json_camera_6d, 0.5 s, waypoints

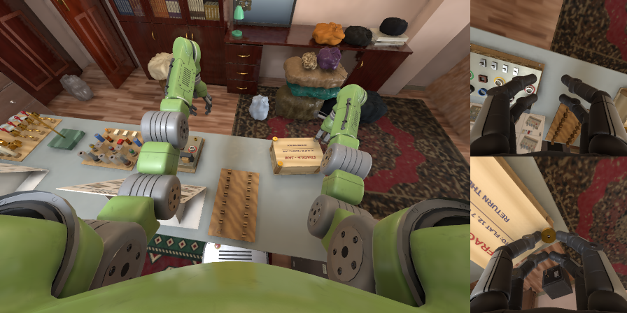R 434 -90 801, 0 52 85, 58 -69 42, 19, tips 18 -17 147, 18 18 147, -18 7 143, -18 -8 144. L -165 -222 751, 0 52 85, 99 -10 6, 38, tips 19 27 147, 18 -27 147, -18 -27 146, -18 27 146. Base. Camera 747, 0 -52 -85
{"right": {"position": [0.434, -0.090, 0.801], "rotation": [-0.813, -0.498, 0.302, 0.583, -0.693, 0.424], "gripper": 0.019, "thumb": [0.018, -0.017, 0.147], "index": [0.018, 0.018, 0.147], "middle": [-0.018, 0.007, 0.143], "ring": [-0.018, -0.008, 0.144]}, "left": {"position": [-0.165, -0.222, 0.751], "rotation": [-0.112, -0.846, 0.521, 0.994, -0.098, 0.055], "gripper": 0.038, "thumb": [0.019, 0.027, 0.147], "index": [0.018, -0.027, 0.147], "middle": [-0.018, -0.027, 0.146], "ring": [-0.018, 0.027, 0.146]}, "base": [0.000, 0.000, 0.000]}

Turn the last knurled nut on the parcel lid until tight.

{"right": {"position": [0.415, -0.085, 0.798], "rotation": [0.250, -0.827, 0.504, 0.968, 0.213, -0.130], "gripper": 0.004, "thumb": [0.019, -0.008, 0.144], "index": [0.017, 0.009, 0.144], "middle": [-0.018, 0.008, 0.143], "ring": [-0.018, -0.009, 0.144]}, "left": {"position": [-0.165, -0.222, 0.751], "rotation": [-0.113, -0.846, 0.521, 0.994, -0.099, 0.054], "gripper": 0.038, "thumb": [0.019, 0.027, 0.147], "index": [0.018, -0.027, 0.147], "middle": [-0.018, -0.026, 0.146], "ring": [-0.018, 0.026, 0.147]}, "base": [0.000, 0.000, 0.000]}
